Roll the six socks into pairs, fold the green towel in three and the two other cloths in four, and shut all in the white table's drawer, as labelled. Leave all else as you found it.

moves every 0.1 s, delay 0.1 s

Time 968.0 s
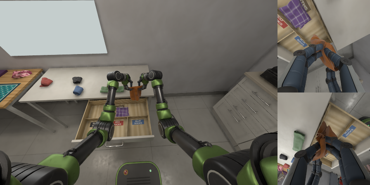C549 R503653401473596508555523420000t500491647i512508648m488507648e543637304 L481653400527596511548477585000t500507647i512490647m488492648e450637299 E497549

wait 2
R500499498 L500499498
R500500491 L500500491
R501502482501500500500 L501502483501500500500
R501504472501499500500 L501504472501501501500
R501506464502499499500 L501507464502501501500
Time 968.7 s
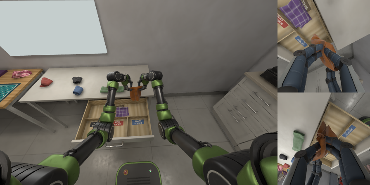C549 R503653398473596509555523420000t500491647i512508648m488507648e544640300 L482653397527596511548477585000t500507647i512490647m488492648e450639296 E497549

R501508461502499499500 L501509460502501501500
R501511460502499499500 L501512460502501501500
R501513460 L501514461
R502516461501499499500 L500516462501501501500
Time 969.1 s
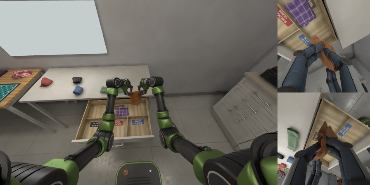C549 R504656388474596511556525421000t500491647i512508648m488507648e544645292 L482656387526596513549475583000t500507647i512490647m488492648e450645287 E497549

R502517462501499499500 L500517462501501501500
R502518463502499499500 L500518463501501502500
R501519463 L501519463
R501521464501500499500 L500521464501500502500
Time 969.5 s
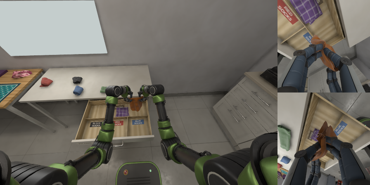C549 R504662375474596512557525422000t500491647i512508648m488507648e546651279 L482661374525596514550475583000t500507647i512490647m488492648e449651275 E497549

R501523465501500498500 L500523465
R501525467 L499525467501500502500
R501527469501500498500 L499527470501500502500
R501529472501500499500 L500530472501500502500
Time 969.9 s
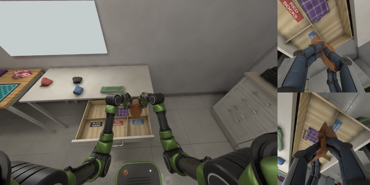C549 R505669364476596514558525422000t500491647i512508648m488507648e549655267 L482669363523596515551475582000t500507647i512490647m488492648e448655262 E497549

R501532475501500499500 L500532475
R501534479501500499500 L500535479501500501500
R500537484501500498500 L500537484501500502500
R500537488501500498500 L500538488
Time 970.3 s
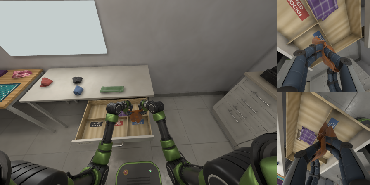C548 R505679356477596515558525423000t500491647i512508648m488506648e551657256 L482679355521596516551475582000t500507647i512490647m488492648e446657251 E497549

R500532493 L500532493501500502500
R501524496500500499500 L499524496
R500515501 L500515501500500501500
R500511505 L499511505
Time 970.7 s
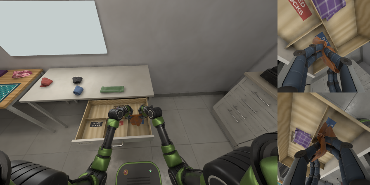C548 R505691353479597515558525423000t500491647i512508648m488506648e553658251 L482691352519597517552475582000t500507647i512490647m488492648e445658245 E497549

R500509509500500499500 L500509510499500501500
R500510513 L499510513
R500510514499500499500 L500511515
R500511515 L499512515499499501500
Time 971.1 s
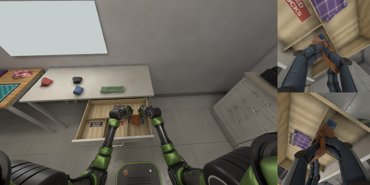C548 R505695357481597515559524423000t500491647i512508648m488506648e552657254 L482695356518597516552477582000t500507647i512490647m488492648e446657249 E497549

R500511515499501499500 L499512515
R500511515 L499511515499499501500
R500511515499501499500 L499511515
R500511515 L499510515499499501500
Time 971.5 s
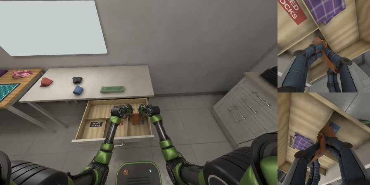C548 R504699361481597514558522422000t500491647i512508648m488506648e551657257 L482699360517597515552478583000t500507647i512490647m488492648e446657253 E497549

R500511515498501500500 L499511515
R499510516 L499511515498499500500
R499510516498502500500 L499511515498499500500
R499510516 L498511516498498500500
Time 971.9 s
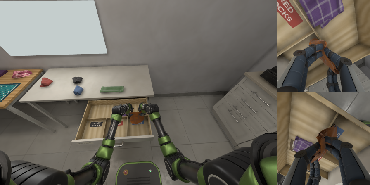C549 R504703366482598512558520421000t500491647i512508648m488506648e549656263 L482703365517598514551480583000t500507647i512490647m488492648e447656258 E497549

R499511515498502500500 L498511516
R499510515 L498511516499498500500
R499510515498501500500 L499511515498499500500
R500510516499501500500 L499510516498499500500
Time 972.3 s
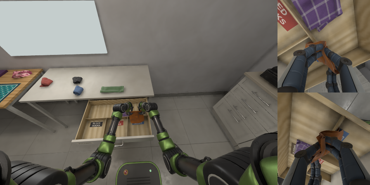C549 R504707372482598510556518419000t500491647i512508648m488506648e548655269 L481707371517598512550481585000t500507647i512490647m488492648e448655264 E497549

R500511516499501500500 L499511516498499500500
R500510515499501500500 L499510515
R500508512499501500500 L499509512499499500500
R500505509 L500506509
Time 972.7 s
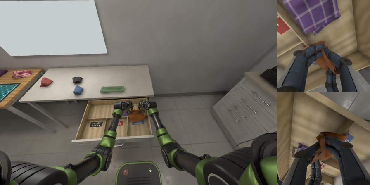C549 R504711378483598508555517418000t500491647i512508648m488506648e546653276 L481711377517598509549484586000t500507647i512490647m488492648e449652271 E497549

hold
hold
hold
R500500499
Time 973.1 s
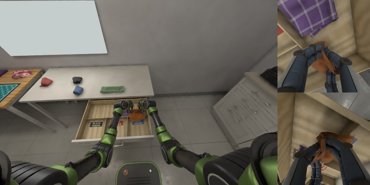C549 R504712379483598508555516418000t500491647i512508648m488506648e546652277 L481712378517598509548484586000t500507647i512490647m488492648e449652273 E497549

hold
hold
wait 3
R500500501 L499501502
R500502504500501500500 L499502506
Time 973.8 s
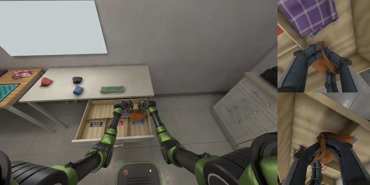C549 R503712379483598508555516418000t500491647i512508648m488506648e546652277 L481712378517598509548484586000t500507647i512490647m488492648e449652273 E497549

R500504507 L499504511501501500500
R499505509500502500500 L499505514501501499500
R499506510500502500500 L499506516501502499500
R499506510500503500500 L499507516501501499500
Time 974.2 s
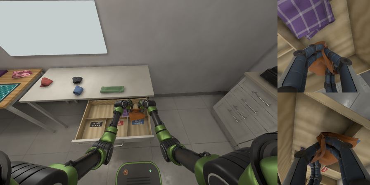C549 R503714382483598508554516417000t500491647i512508648m488506648e545651279 L481714382517598510549483586000t500507647i512490647m488492648e450651276 E497549

R499507510 L500507516502502499500
R499507510500503500500 L500508515503501499500
R499507511500503500500 L500507515504502498500
R500508510499504500500 L499508515504501498500
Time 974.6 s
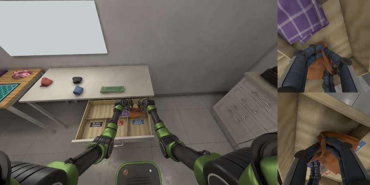C549 R503717386483598508551516416000t500491647i512508648m488506648e544649283 L481717388519598511550481584000t500507647i512490647m488492648e450648282 E497549

R500507512500504500500 L499508515505501497500
R500508511500504500500 L500508514505501497500
R500508512500504500500 L500508514506501497500
R500508512 L499508515506501497500
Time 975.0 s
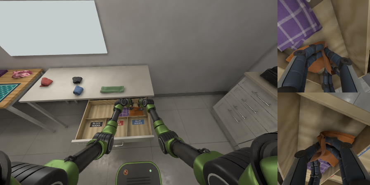C549 R503720390483598508547515413000t500491647i512508648m488506648e543647289 L481720394522596516551474582000t500507647i512491647m488492648e450645287 E497549

R499508512500503500500 L499508514506501496500
R499507512500503500500 L499507515506501496500
R499506510500503500500 L499506511506500496500
R500504507 L499504508505500497500
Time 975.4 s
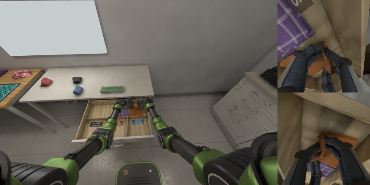C549 R502722394484598508544515412000t500491647i512508648m488506648e541644293 L481722398526594522551468580000t500507647i512491647m488492648e449643291 E497549

L499502504
hold
hold
hold
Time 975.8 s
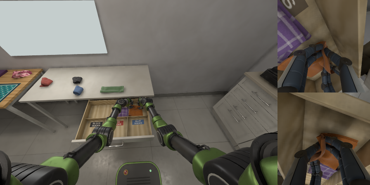C549 R502723395484598509543515411000t500491647i512508648m488506648e541642296 L480723400528593525550464579000t500507647i512491646m488492648e449641294 E497549

R500499499
hold
R500500500502499501500t500514493i500489495m500489494 L500499499501500499500t500486493i500509496m500511495
R501502501505497503500t500503496i500499497m500499497 L500501499504500498500t500498496i500501498m500502497
R501503502508497505500t500491499i500509499m500510499 L500501499506499496500t500511499i500492500m500491499
R501502504510498506500t500487499i500512499m500514499 L500501500507499496500t500515499i500488500m500488499
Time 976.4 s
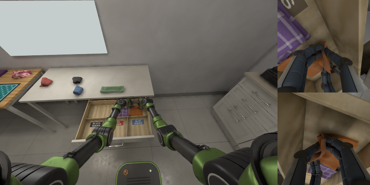C549 R502724396481597512545520413002t500489645i512510646m488508646e541643295 L481724400530591528549460578001t500509645i512490646m488491646e449641293 E497549

R500500505510500507500t500486500i500513500m500515500 L500499501507499495500t500515500i500488501m500487500
R500499506511501507500t500493500i500507500m500509500 L500498501507499495500t500508500i500493500m500493500
R500498505510501506500m500503500 L499498500507499495500i500498500
R500498505510501505500 L499497500507499495500
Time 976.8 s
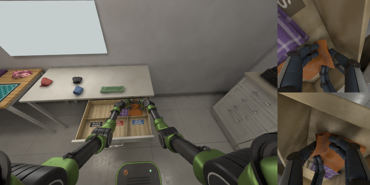C549 R502724398475594522543531415027t500477645i512521646m488521646e543644293 L480724401534588534546453575026t500522645i512479646m488479646e448642293 E497549

R499496505510501505500 L500497500507499495500
R499496505510502505500 L500497501507499496500t500497499i500502499m500502499
R499497504509502505500 L500497501506500496500t500493498i500505499m500505499
R499497503508501504500 L499497501505500497500
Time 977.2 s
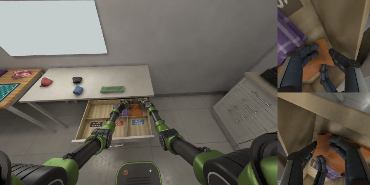C549 R502724401470590533540543419026t500478645i512521646m488521646e544646291 L480723402538583541543445572024t500521645i512480646m488480646e447643292 E497549

R499498502506501503500
R500498501 Lt500498500
Lt500501501
Li500499501m500499501
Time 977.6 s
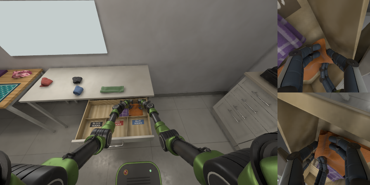C549 R501723402467586539537549421026t500478645i512521646m488521646e544646290 L480723402540581544541441570014t500515643i512484645m488484645e447643292 E497549

Lt500502501
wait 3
Lt500501500
R500498499
hold
Li500499500
Lm500499500
hold
hold
R500491498t500491500i500509500m500509500 L500492498t500502501i500499501m500499501
R500483498t500489500i500511500m500511500 L500484498t500507501i500494501m500494501
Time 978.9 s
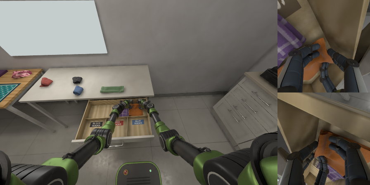C549 R502723402467586539537549421026t500478645i512521646m488521646e544646290 L480723402540581544541441570019t500518645i512482646m488482646e447643292 E497549

R500473497t500491500 L501474497t500512501i500489500m500488500
R500467496 L501467496t500513500i500488500m500487500
R501465493498499500500 L502464493499500501500t500509500
R503464492497499499500 L503464491497500502500
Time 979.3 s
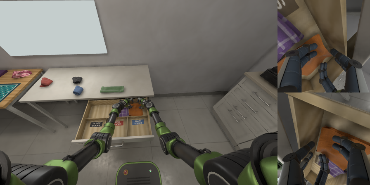C549 R501717401467586539537549421046t500468645i512531646m488531647e545648286 L480717402540581544541442570038t500529646i512473647m488473647e447646286 E497549

R507465489495499497500 L505465488494500504500
R510466488493499496500 L507466486491499506500
R512467487492498494500 L508467485489499507500
R514467488491498494500 L509467487489499508500
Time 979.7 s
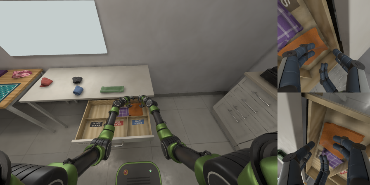C549 R503705398469589534540545420047t500467645i512532646m488532647e546651281 L482705399537584539544447573047t500533645i512469647m488468647e447649279 E497549

R515468490491497494500 L510468490488499508500
R517468494491498494500 L511468494489499508500
R519468499491497494500 L512468498489499507500
R521469503492498494500 L514470501489499507500
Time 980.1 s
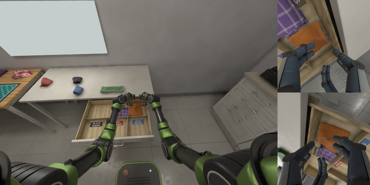C549 R508695395474593524544534417047t500467645i512532646m488532647e547651282 L485695395528592528547461579047t500533645i512469647m488468647e449649279 E497549

R523471506492498494500 L515471504490499506500
R524473507493498495500 L517473506490500506500
R525475510493497495500 L517475508491500506500
R525477511494498495500 L518477509492500506500
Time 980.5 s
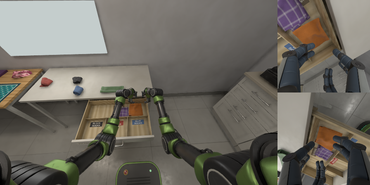C549 R515685396480597515548523416047t500467645i512532646m488532647e548648288 L489686396521596517549474583047t500533645i512469647m488468647e453645286 E497549

R521482510495498496500 L515482508493500505500
R516487508496499497500 L511487506495500504500
R509492504498499498500 L506492503
L502495501
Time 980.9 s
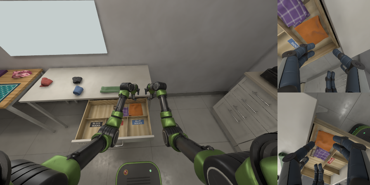C549 R523679399484598509551516416047t500467645i512532646m488532647e549644295 L494679398515598509550484585047t500533645i512469647m488468647e457640295 E497549

hold
hold
hold
hold
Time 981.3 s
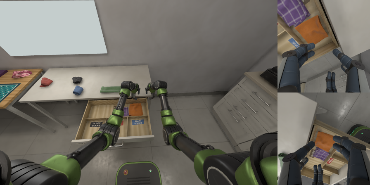C549 R524678400485599508552514416047t500467645i512532646m488532647e549643296 L495678399514599508550486585047t500533645i512469647m488468647e458639296 E497549

hold
hold
R499500499
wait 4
B501505500
B504514500
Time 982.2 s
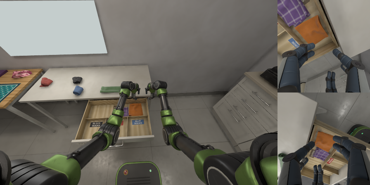C549 R524679400485599508552514416047t500467645i512532646m488532647e549643296 L495678399514599508550486585047t500533645i512469647m488468647e458639296 E497549

B507526500
L496500500 B509536500
B511545500
R497499500 B514553501
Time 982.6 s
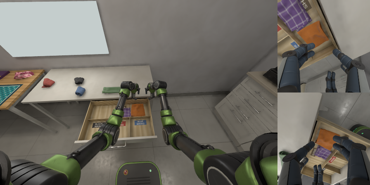C549 R522679400485599508552515416047t500467645i512532646m488532647e547643297 L494678399514599508550486585047t500533645i512469647m488468647e456639296 E497549

B516560501
B517565500
B517568500
B518569500
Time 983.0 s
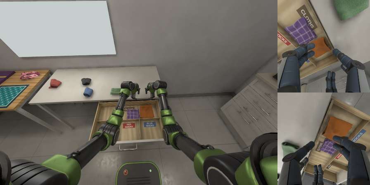C549 R523679400485599508552514416047t500467645i512532646m488532647e549643296 L495679399514599508550486585047t500533645i512469647m488468647e457639296 E497549

B518569501
R500499498 B517567501
B516563501
B515558500
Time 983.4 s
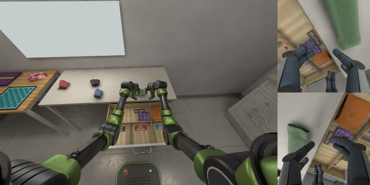C549 R524679400485599508552514416047t500467645i512532646m488532647e550643296 L495679399514599508550486585047t500533645i512469647m488468647e458639296 E497549

B513551500
B511543500
B509533500
B506523500
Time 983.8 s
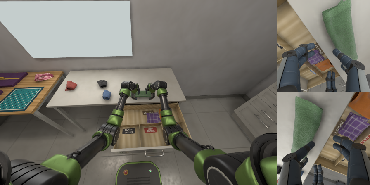C549 R524679400486599508552514416047t500467645i512532646m488532647e549643296 L496679399515599508550485585047t500533645i512469647m488468647e457639296 E497549

B503512500
hold
hold
hold
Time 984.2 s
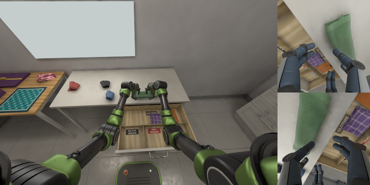C549 R524679400485599508552514416047t500467645i512532646m488532647e550643296 L496679399515599508550485585047t500533645i512469647m488468647e458639296 E497549

hold
hold
hold
hold
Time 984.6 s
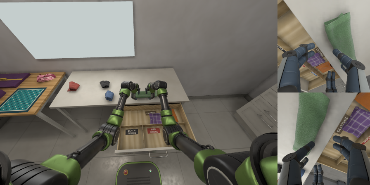C549 R524679400485599508552514416047t500467645i512532646m488532646e549643296 L495679399514599508550486585047t500533645i512469647m488468647e458639296 E497549

hold
hold
hold
hold
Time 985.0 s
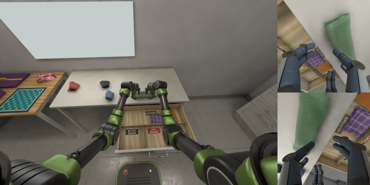C549 R524679400485599508552514416047t500467645i512532646m488532647e549643296 L495679399514599508550486585047t500533645i512469647m488468647e458639296 E497549

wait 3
R502500502499500499500t500497500i500503500m500503500 L502500501499500501500t500503500i500496500m500497500
R505501504 L504501504
R509503508498499498500t500497500 L506503508498499502500i500497500
R512505509497499497500 L508505510497499503500
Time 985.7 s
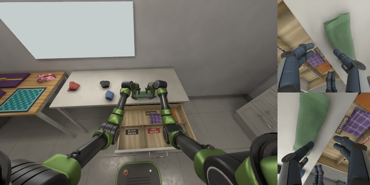C549 R525679402486599507552513416052t500465645i512534646m488534646e549642298 L496679400513599507550487586052t500535645i512466647m488466647e459637298 E497549

R513506511497499496500 L509507511497498503500
R513508511497499496500 L509508510497499503500
R511510510498499497500 L508510510497499503500
R510511510498499497500 L507511509498499503500
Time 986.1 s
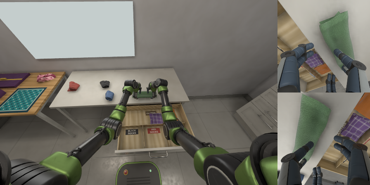C549 R529682405490599503553508416053t500464645i512535646m488535646e550639302 L499682403510599504549492587053t500536645i512466647m488465647e461633302 E497549

R508513508498499498500 L505512508498499502500
R507514508 L504514507
R504516506499500499500 L502516505
R502517505500500499500 L501517504
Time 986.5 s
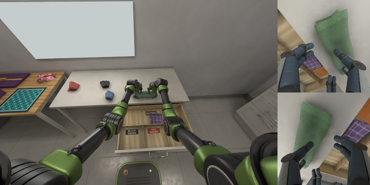C549 R532686408492600501554505416053t500464645i512535646m488535646e551636306 L500686407508600501549495587053t500536645i512466647m488465647e463628307 E497549

R500518502 L500518502
R499517501 L500517501
R499514500 L499514500
R500510500 L499511500
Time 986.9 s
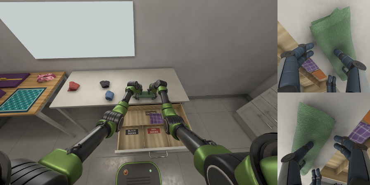C549 R532693409493600500555504416053t500464645i512535646m488535646e551635307 L501693408508600501549495587053t500536645i512466647m488465647e464625309 E497549

R500506499 L499506499
R500503499
Lt500501500
hold
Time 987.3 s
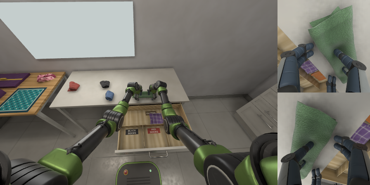C549 R532694410492600501554505416053t500464645i512535646m488535646e551635308 L501694408508600502549495587053t500536645i512466647m488465647e464624310 E497549

hold
Rt500505500i500495500m500495500 Lt500495500i500505500m500505500
R500500499
Rm500495500 Li500505500m500505500
Rt500505500i500496500m500495500 L499500498t500495500i500505500m500505500
